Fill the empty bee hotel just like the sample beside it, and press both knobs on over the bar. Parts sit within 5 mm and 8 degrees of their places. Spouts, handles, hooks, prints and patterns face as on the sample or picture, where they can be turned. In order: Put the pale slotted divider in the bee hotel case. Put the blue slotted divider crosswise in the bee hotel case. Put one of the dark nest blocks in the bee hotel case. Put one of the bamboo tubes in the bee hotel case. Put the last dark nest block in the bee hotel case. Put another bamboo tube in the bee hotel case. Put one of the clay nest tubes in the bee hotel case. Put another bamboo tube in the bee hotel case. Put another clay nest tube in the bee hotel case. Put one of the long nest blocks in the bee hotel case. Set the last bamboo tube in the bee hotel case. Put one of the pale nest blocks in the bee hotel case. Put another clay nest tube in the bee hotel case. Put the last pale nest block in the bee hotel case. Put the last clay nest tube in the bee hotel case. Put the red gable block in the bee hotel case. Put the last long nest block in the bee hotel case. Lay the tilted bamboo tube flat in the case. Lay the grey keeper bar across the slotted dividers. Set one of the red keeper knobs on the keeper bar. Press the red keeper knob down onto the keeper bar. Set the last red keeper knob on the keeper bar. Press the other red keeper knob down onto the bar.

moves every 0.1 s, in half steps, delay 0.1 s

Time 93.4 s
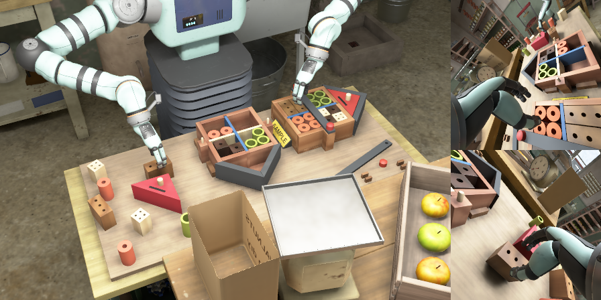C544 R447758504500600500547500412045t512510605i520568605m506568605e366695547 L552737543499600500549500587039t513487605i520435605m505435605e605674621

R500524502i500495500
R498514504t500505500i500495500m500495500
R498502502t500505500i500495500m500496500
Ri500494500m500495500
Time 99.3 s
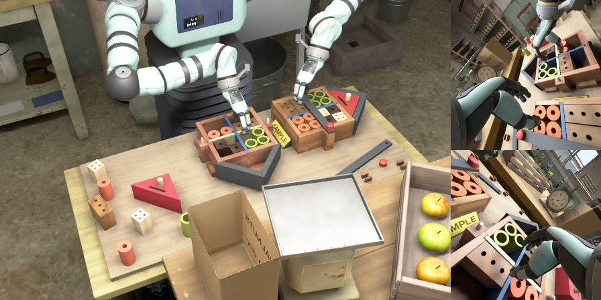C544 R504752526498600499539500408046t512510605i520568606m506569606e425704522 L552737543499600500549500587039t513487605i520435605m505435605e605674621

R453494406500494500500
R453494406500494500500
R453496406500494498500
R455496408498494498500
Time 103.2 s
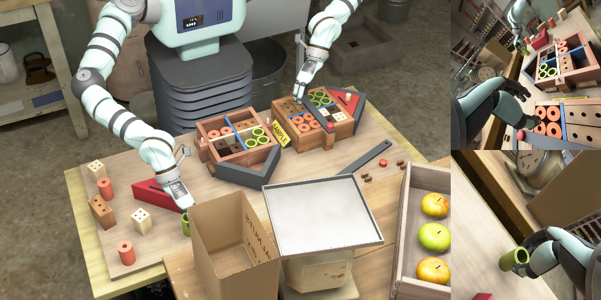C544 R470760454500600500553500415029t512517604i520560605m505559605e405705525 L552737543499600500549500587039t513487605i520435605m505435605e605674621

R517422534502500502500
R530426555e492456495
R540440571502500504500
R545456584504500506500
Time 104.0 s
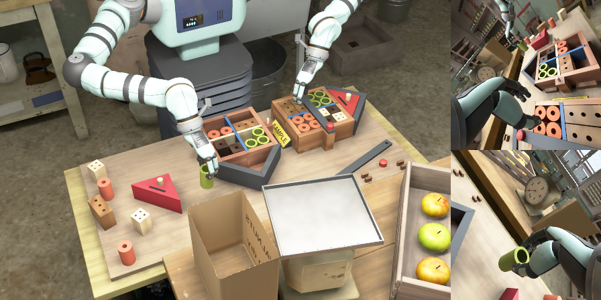C544 R486740481495600502552504415029t512517604i520560605m505559605e406693523 L552737543499600500549500587039t513487605i520435605m505435605e605674621

R553494593504500506500
R551496592504498506500
R551498592504498506500
R551500590504500504500
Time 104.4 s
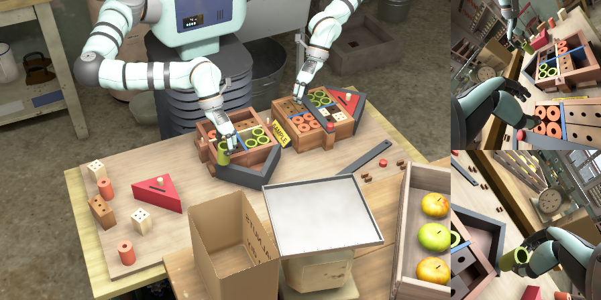C544 R496740499490599504552508415029t512517604i520560605m505559605e413691521 L552737543499600500549500587039t513487605i520435605m505435605e605674621

R551500590504500504500
R549502588504500506500
R546506580
R533508561502500502500
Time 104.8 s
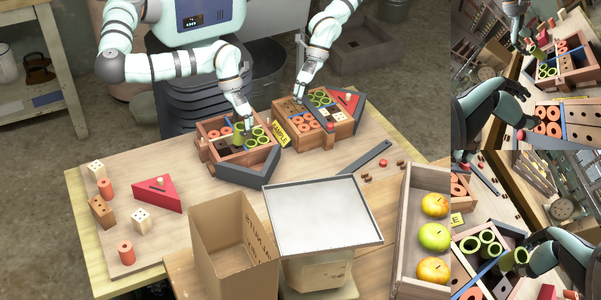C544 R507741518486599506552512415029t512517604i520560605m505559605e428689521 L552737543499600500549500587039t513487605i520435605m505435605e605674621

R517508537502500502500
R507506517
R500502504
R496500502
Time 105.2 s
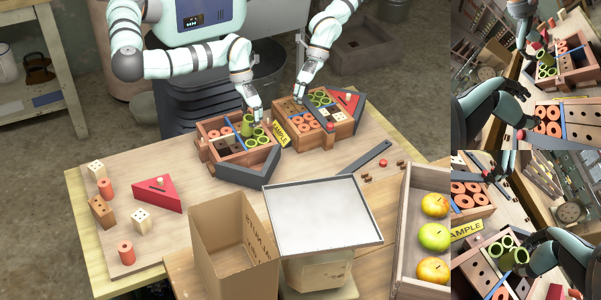C544 R513743527484599506551514415029t512517604i520560605m505559605e436689522 L552737543499600500549500587039t513487605i520435605m505435605e605674621

hold
hold
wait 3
R496496500
hold
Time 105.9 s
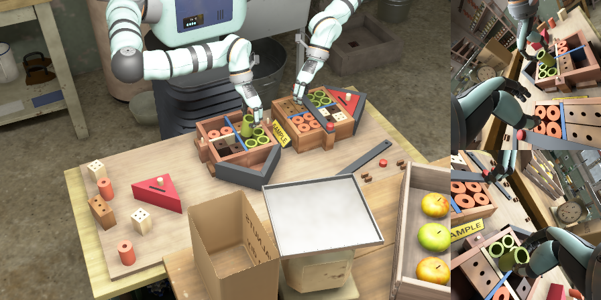C544 R513743527484599507551514415029t512517604i520560605m505559605e436689522 L552737543499600500549500587039t513487605i520435605m505435605e605674621

Rt500511498m500495498
hold
hold
R496500502
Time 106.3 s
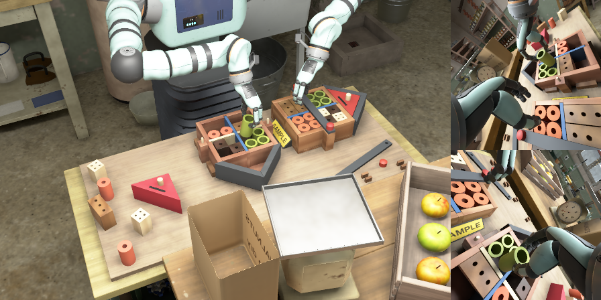C544 R512743527484599507551514415029t512517604i520559605m505559605e436689521 L552737543499600500549500587039t513487605i520435605m505435605e605674621

R496504504498500500500
R496506504
R498506502
R498504498
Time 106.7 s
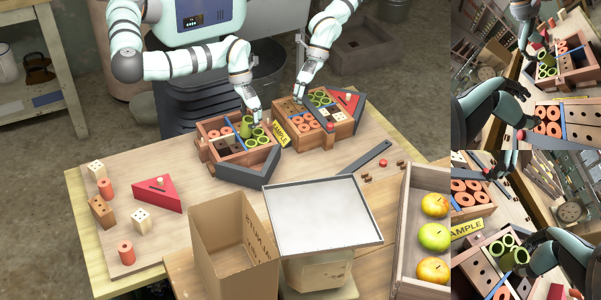C544 R512745527484599506551513415029t512517604i520559605m505559605e436690522 L552737543499600500549500587039t513487605i520435605m505435605e605674621

R498502494
R496510498496500494500
R490520503493500487500
R483532507491500481500
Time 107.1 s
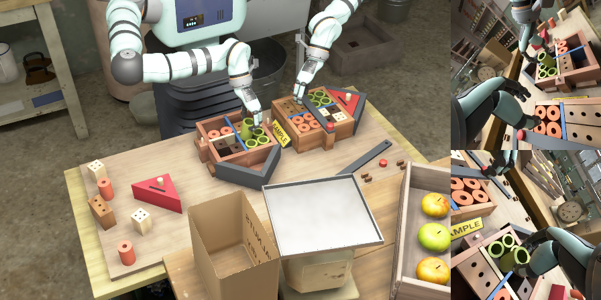C544 R512747527487599504552510415029t512517604i520559605m505558604e434693521 L552737543499600500549500587039t513487605i520435605m505435605e605674621

R479538506490500477500t501509499i499495499m500498500
R483536507493500483500t500502500i500498500m500501501
R492528505t500492501i501506501m500505501
R498520506t501492501i501505501m500505501
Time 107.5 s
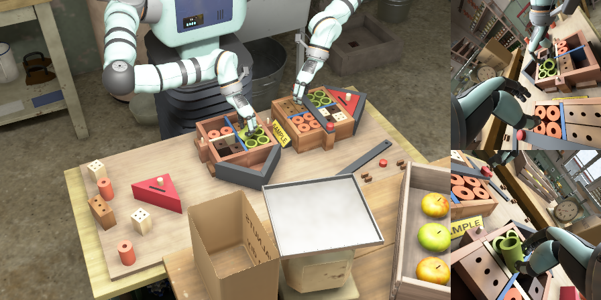C544 R509754527500600499552499415024t510521604i520559606m505556604e428701522 L552737543499600500549500587039t513487605i520435605m505435605e605674621

R502510502t501495500i500503500m500505500
Rt501496500i500503500m500504500
Rt500496500m500504500
R496496502t500498500
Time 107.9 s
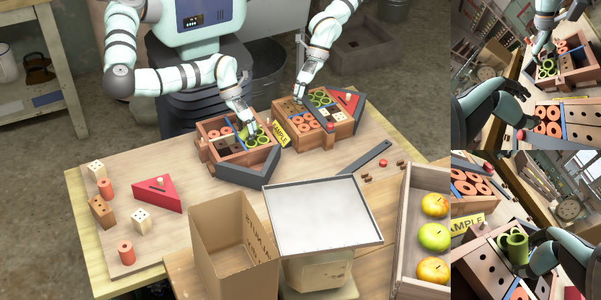C544 R510757527500600499552499415036t512514604i520564606m505562605e428702522 L552737543499600500549500587039t513487605i520435605m505435605e605674621

Rt501500500m500502500
R496494500t501499500i500502499m500503500
R494486498t501497500i499504499m500504500
R485476489500498500500m500504500
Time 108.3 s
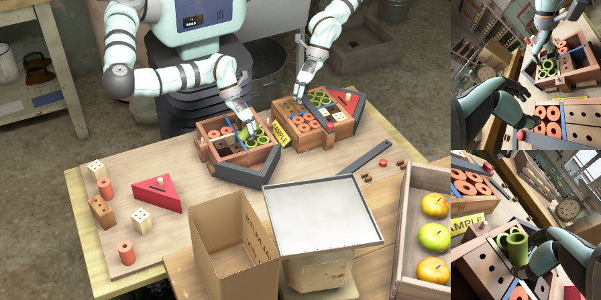C544 R509756527500600499552499415040t512512604i521566605m505565605e427701522 L552737543499600500549500587039t513487605i520435605m505435605e605674621

R461476465500494500500
R437484441500492500500
R423490430500492500500
R422492425500492500500
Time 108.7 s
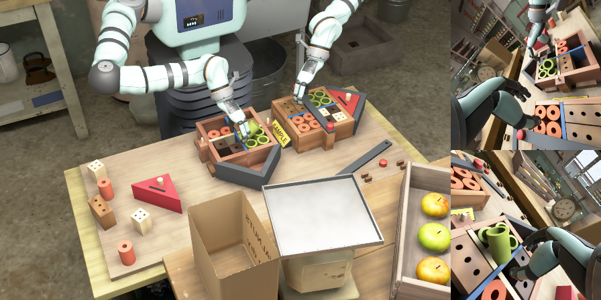C544 R500752518500600499556499417046t513510604i520569605m505569605e411698522 L552737543499600500549500587039t513487605i520435605m505435605e605674621

R422494423500490500500
R422494425500490500500
R422496425500492500500
R424496426500492500500
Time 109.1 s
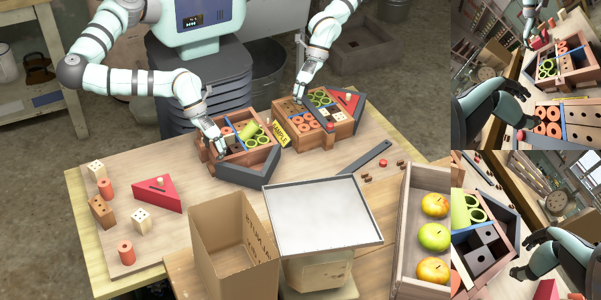C544 R483752501500600499562499421046t513510604i520569605m505569605e393693527 L552737543499600500549500587039t513487605i520435605m505435605e605674621

R424498426500490500500e456478521
R424498426500490500500
R424498426500490500500
R424498426500490500500
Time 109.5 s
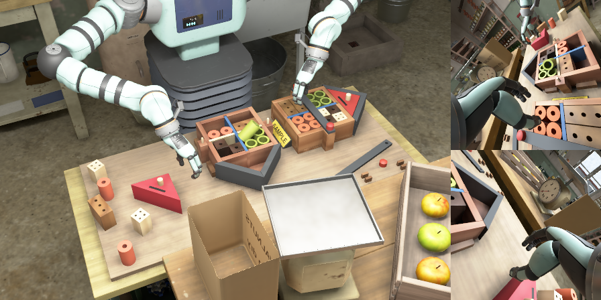C544 R466752484500600500567500426046t513510604i520569605m505569605e384689532 L552737543499600500549500587039t513487605i520435605m505435605e605674621

R424500426498492500500
R424502428498492502500
R427506430500490502500
R431510434500490500500
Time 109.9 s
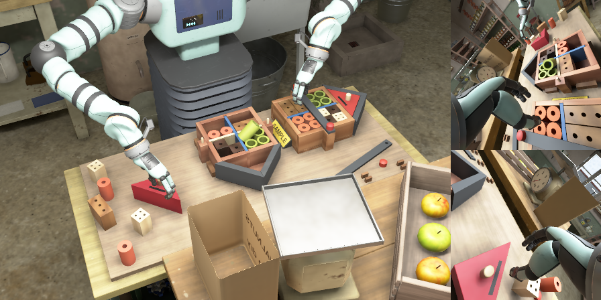C544 R449753467500600500572500431046t513510604i520569605m505569605e382691533 L552737543499600500549500587039t513487605i520435605m505435605e605674621

R450512452498494500500
R470512472498496502500
R487506489
R496502500
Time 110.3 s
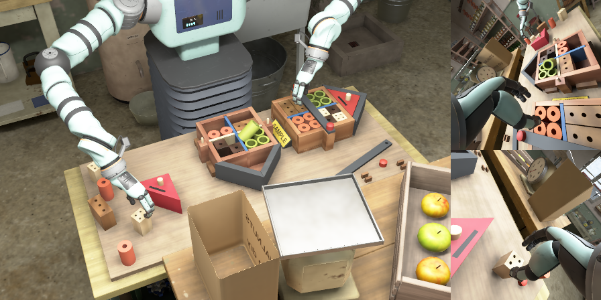C544 R440755458501600501575500434046t513510604i520569605m505569605e384695532 L552737543500600500549500587039t513487605i520435605m505435605e605674621

hold
hold
hold
hold
R504496504
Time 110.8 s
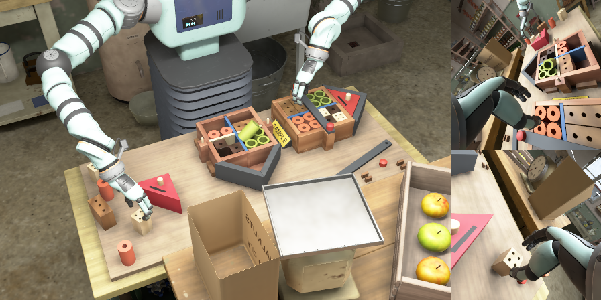C544 R439756457500600500575500434046t513510604i520569605m505569605e384695532 L552737543499600500549500587039t513487605i520435605m505435605e605674621

hold
hold
hold
R502508504
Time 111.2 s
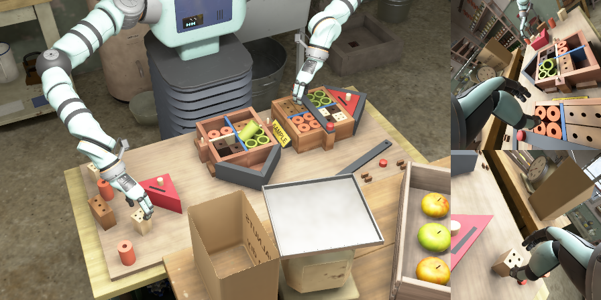C544 R440756458500600500575500434046t513510604i520569605m505569605e384695532 L552737543499600500549500587039t513487605i520435605m505435605e605674621

R502520504t500504500i500497500m500498500
R502524504t500506500i500495500m500495500
R500522504
R500514502t500505500i500496500m500495500
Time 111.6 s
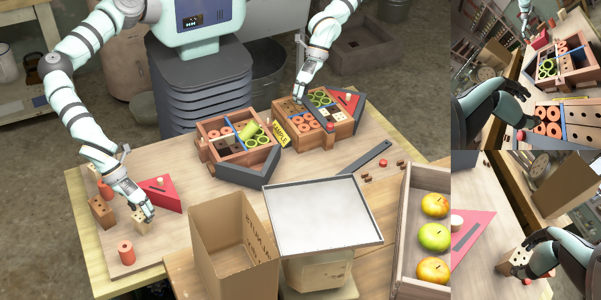C544 R440761458500600500575500434039t513514604i520565605m505566605e384697532 L552737543499600500549500587039t513487605i520435605m505435605e605674621

Rt500504500i500496500m500496500
Rt500504500i500496500m500496500
Rt500499500i500501500m500500501
Rt500504499i500499500m500499500
Rt501509499i500497500m500497499
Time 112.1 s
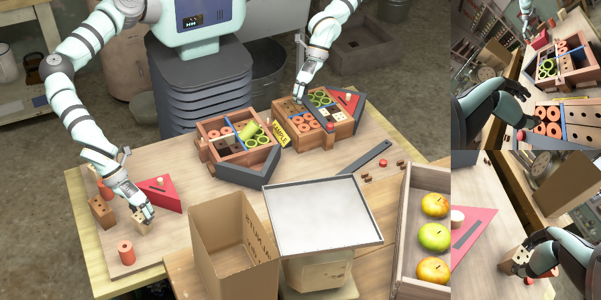C544 R440762458500600500575500434035t513516604i520563605m505563606e385698532 L552737543499600500549500587039t513487605i520435605m505435605e605674621

Rt501511498i500495499m500495498
hold
R500494504t501511498i500494499m500494498
R502480504
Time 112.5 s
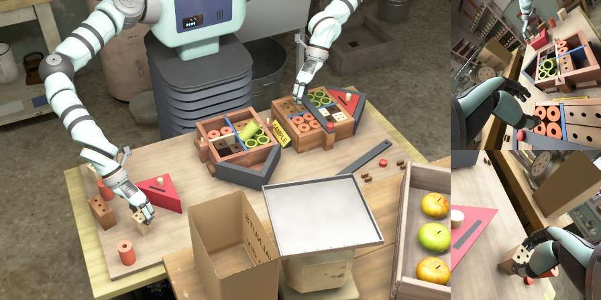C544 R440762458500600500575500434032t513517604i520562605m506562605e385698532 L552737543499600500549500587039t513487605i520435605m505435605e605674621

R504460504
R515434515498504500500
R528418530498508500500
R546422550498510502500e490442505
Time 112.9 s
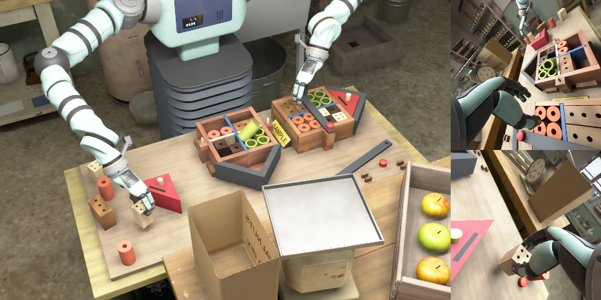C544 R442752460500600499574499432032t513517604i520562605m506562605e383694533 L552737543499600500549500587039t513487605i520435605m505435605e605674621

R561438563496514502500
R570456572494518502500
R576472576494518502500
R578484579494518502500
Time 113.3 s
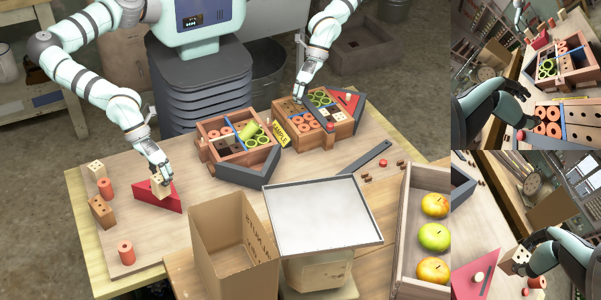C544 R456741473498600495566498425032t513517604i520562605m506562605e381683534 L552737543499600500549500587039t513487605i520435605m505435605e605674621

R578490579494520500500
R580494579494520500500
R580496579496518500500
R578498579496518500500
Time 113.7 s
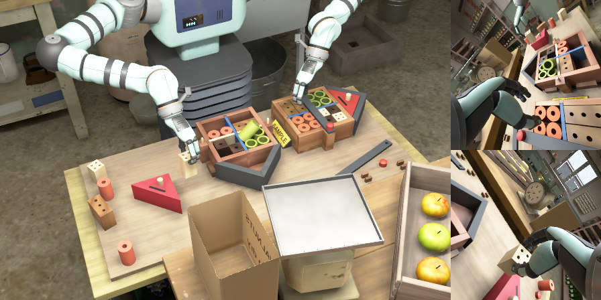C544 R475739492496599490553494415032t513517604i520562605m506562605e392684528 L552737543499600500549500587039t513487605i520435605m505435605e605674621

R578500579494520500500
R576504578494518502500
R568506572494516502500e602506476
R550508554494514500500e583504487
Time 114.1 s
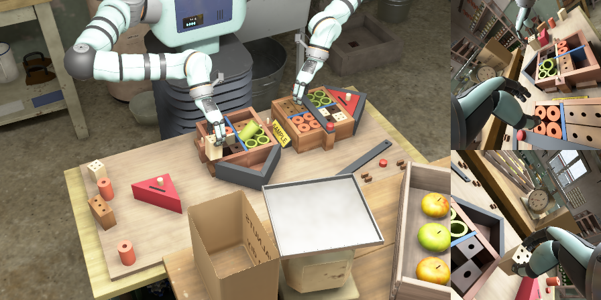C544 R492741508494599486541490410032t513517604i520562605m506562605e412686521 L552737543499600500549500587039t513487605i520435605m505435605e605674621

R531508533
R513506515500504500500
R500502506500502500500
hold
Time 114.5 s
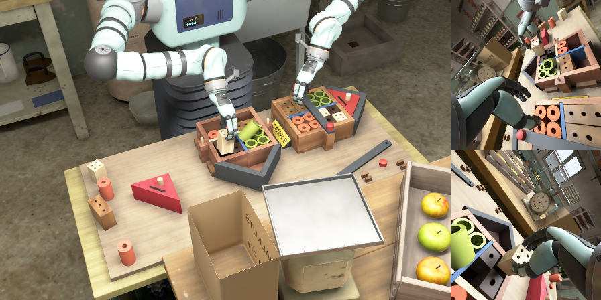C544 R496742513493599485537488408032t513517604i520562605m506562605e419687521 L552737543499600500549500587039t513487605i520435605m505435605e605674621

R498498502
hold
hold
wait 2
R496498500
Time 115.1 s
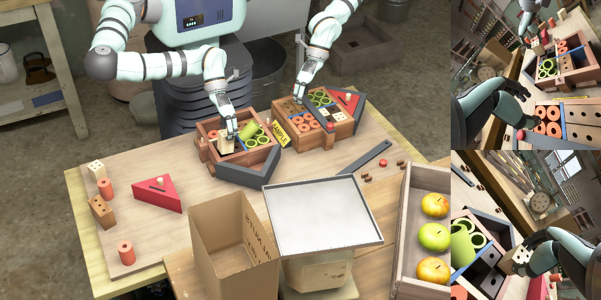C544 R496743513493599485538488408032t513517604i520562605m506562605e420687521 L552737543499600500549500587039t513487605i520435605m505435605e605674621

R494498500
hold
R498496502
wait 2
R498500504500500498500
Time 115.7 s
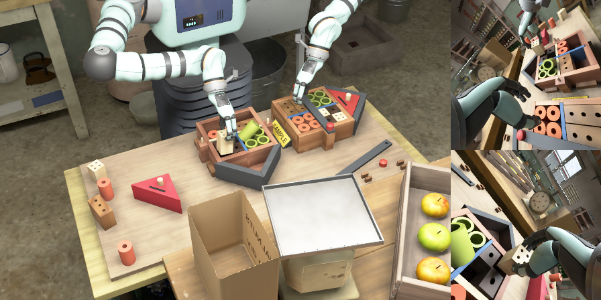C544 R496743513493599485538488408032t513517604i520562605m506562605e419687521 L552737543499600500549500587039t513487605i520435605m505435605e605674621

R498502506
R498504504
R498504504
R497504508
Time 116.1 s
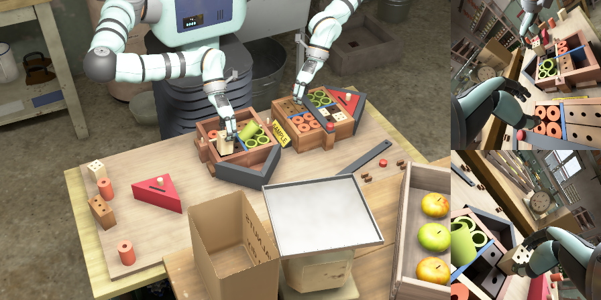C544 R496744513494599485537488408032t513517604i520562605m506562605e419688521 L552737543499600500549500587039t513487605i520435605m505435605e605674621

R495504512502500498500
R496510506506500496500
R494520496513500493500
R491532487519500491500
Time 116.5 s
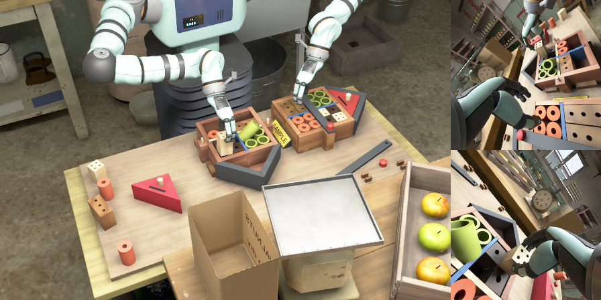C544 R495747514497599490537492408032t513517604i520562605m506562605e417690521 L552737543499600500549500587039t513487605i520435605m505435605e605674621

R489538485521500490500t501508498i499496499m500496499
R493536489515500493500t500503500i500499500m500499500
R494528496t500499500i500501500m500501500
R498514500t500499500i500501500m500501500
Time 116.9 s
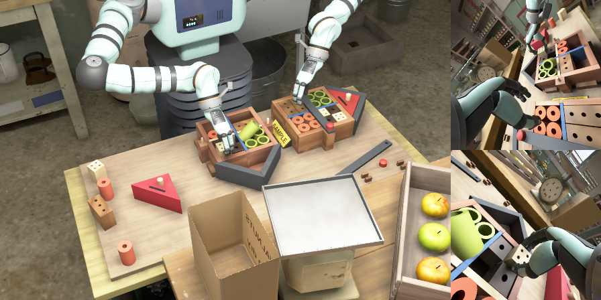C544 R494755511501600501537500407034t513516605i520562605m506562605e412696522 L552737543499600500549500587039t513487605i520435605m505435605e605674621

R500504502t500498500i500502500m500502500
Ri500502500m500502500
Rt500498500
hold
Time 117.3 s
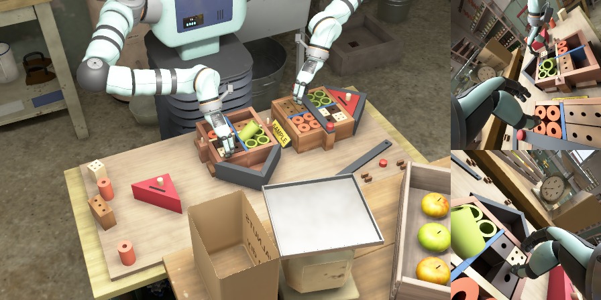C544 R494756511501600500537500407038t513514605i520565605m506565605e412696522 L552737543499600500549500587039t513487605i520435605m505435605e605674621

hold
R492486499500498500500t500498500i500503500m499502500
R478474496500494500500t500496500i500504500m499504500
R447474488500484500500
R416482477500476500500t500498500m500502500
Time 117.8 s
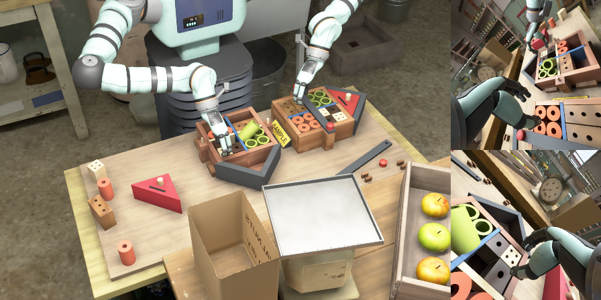C544 R489753510501600500543500409045t513511605i520568605m505568605e405693523 L552737543499600500549500587039t513487605i520435605m505435605e605674621

R400490472500472500500
R394492471500470500500e392464549
R394494471500468500500e403460556
R398496472500468500500e415462559
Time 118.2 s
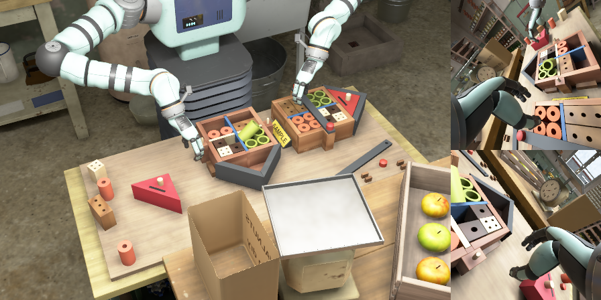C544 R466752503501600500562500421046t513510605i520568605m505569605e381686534 L552737543499600500549500587039t513487605i520435605m505435605e605674621

R398498472500468500500e429460558
R396498472500468500500
R396498472500468500500
R398498472500468502500
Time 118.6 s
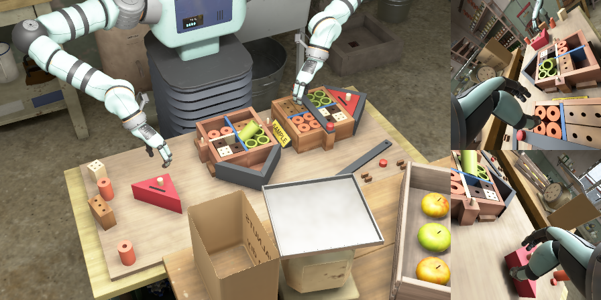C544 R443752497501600501579500438046t513510605i520568605m505569605e368678547 L552737543499600500549500587039t513487605i520435605m505435605e605674621

R398500472498468502500
R398502472500468502500
R400506472500470500500
R410508475498470500500
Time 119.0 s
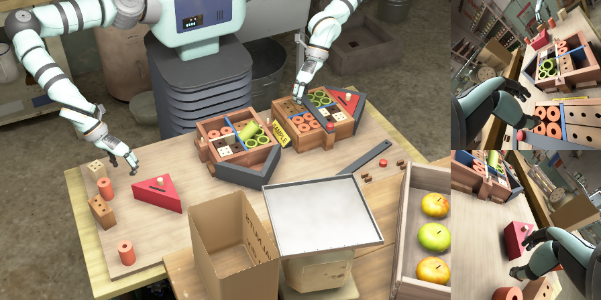C544 R423752491500600501589500455046t513510605i520568605m505569605e364676552 L552737543499600500549500587039t513487605i520435605m505435605e605674621

R435510485498478500500
R462512493500486500500
R484508497
R496504502
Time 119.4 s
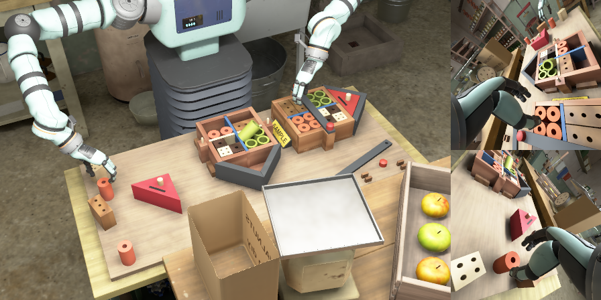C544 R410756487501600500595499469046t513510605i520568605m505569605e362679553 L552737543500600500549500587039t513487605i520435605m505435605e605674621

hold
hold
R502496502
hold
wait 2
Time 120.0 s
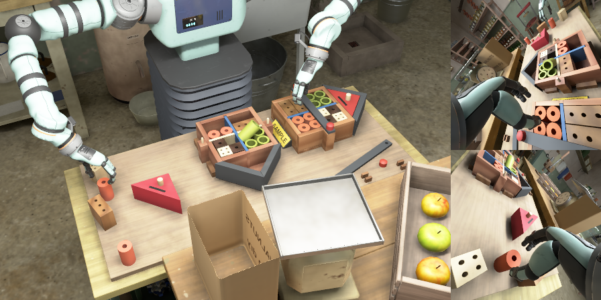C544 R410756487500600500595500469046t513510605i520568605m505569605e363680552 L552737543500600500549500587039t513487605i520435605m505435605e605674621

R502496502
R504496504
hold
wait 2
R502508502
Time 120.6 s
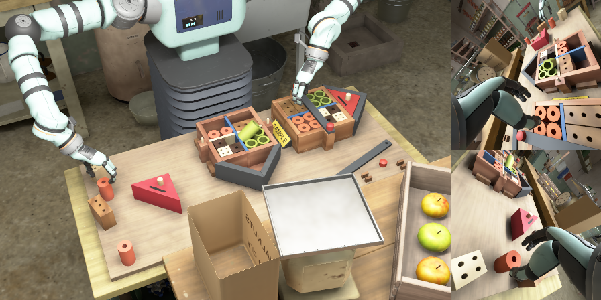C544 R411756487500600500595500469046t513510605i520568605m505569605e363680552 L552737543500600500549500587039t513487605i520435605m505435605e605674621

R504520502t500503500i500497500m500497500
R502526502t500506500i500495500m500495500
R500524502i500495500m500495500
R500512504t500505500i500495500m500495500
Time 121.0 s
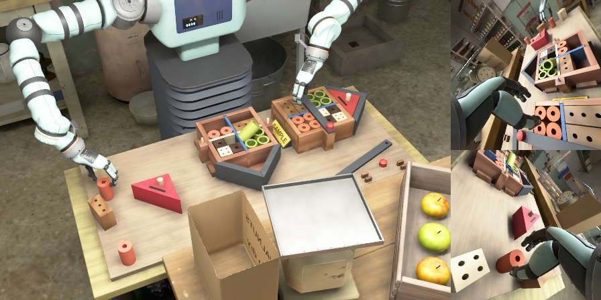C544 R411761487500600500595500469039t513514605i520565605m505565605e363683551 L552737543499600500549500587039t513487605i520435605m505435605e605674621

Rt500504500i500495500m500495500
Rt500504500i500495500m500495500
R502498502t500504500i500495500m500495500
Rt500499500i499500500m500498500
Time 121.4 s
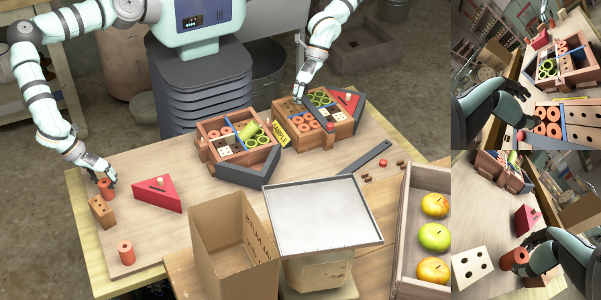C544 R411762487500600500595500469030t513517605i521560605m505560605e363683551 L552737543500600500549500587039t513487605i520435605m505435605e605674621

Rt500504499i499499500
R500494502t501509498i499497499m500498499
R500480502t501513497i500495499m500496498
R504462504t501511498
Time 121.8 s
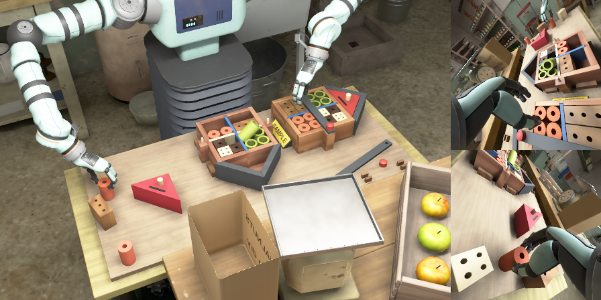C544 R411761487500600500595500469028t513518604i520560605m505559605e363682551 L552737543500600500549500587039t513487605i520435605m505435605e605674621

R519438516500498500500t500511498i499494499m500495498
R534420527500494500500m500495499
R555424543500490500500
R572442554500488500500
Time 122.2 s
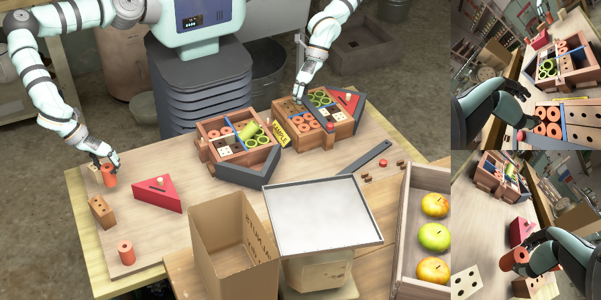C544 R418747493500600500596500472028t512519604i520560605m505559605e362675555 L552737543500600500549500587039t513487605i520435605m505435605e605674621

R582458559500486500500
R585470561500484498500e509490491
R587480563502484498500
R587486565502484500500
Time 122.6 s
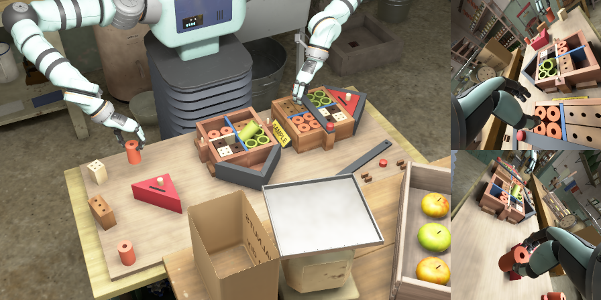C544 R436740505500600500599500483028t512519604i520560605m505559605e363673554 L552737543499600500549500587039t513487605i520435605m505435605e605674621

R587492565500484500500
R587496565500484498500
R589496565500484498500
R587498565500486498500
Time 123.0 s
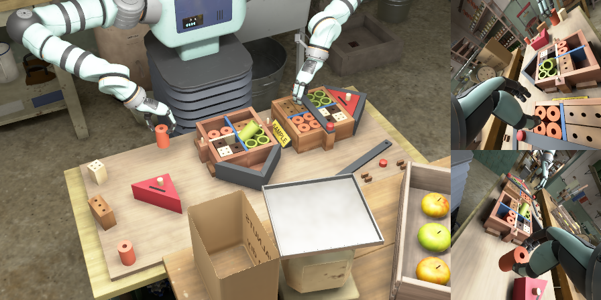C544 R453740518500600500600500494028t512519604i520560605m505559605e366675549 L552737543500600500549500587039t513487605i520435605m505435605e605674621

R587498565500486498500
R587500565502484500500e559518443
R585502565502484500500e573518442
R577504560500486498500 Le498492498
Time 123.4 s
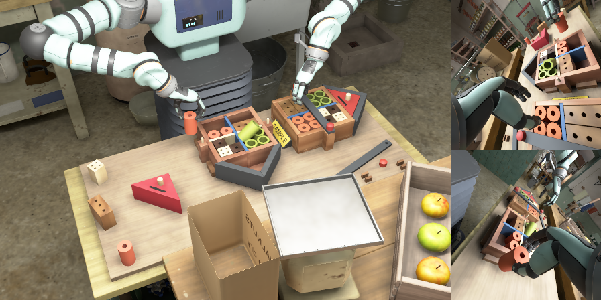C544 R475741533499600500600501507028t512519604i520560605m505559605e381680534 L552737543500600500549500587039t513487605i520435605m505435605e605675621

R557506545500490498500
R534508529500494498500
R515508513
R504502504
